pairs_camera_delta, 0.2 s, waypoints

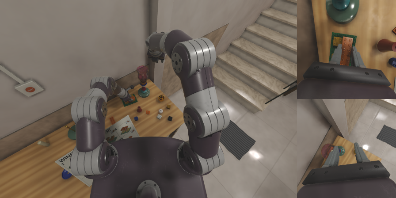R 60 -252 736, 15 0 99, 97 21 -15, 48. L -158 -6 1012, 27 25 93, 40 85 -34, 31. Base. Camera 911, 0 -53 -85

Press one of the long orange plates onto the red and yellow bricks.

R: position x=+0 y=+0 z=+0 | L: position x=-1 y=+1 z=+3 rotation rx=+0.1 ry=-0.1 rz=+0.0 grip=-13 | base forward=+0 left=+0 turn_left=+0.0
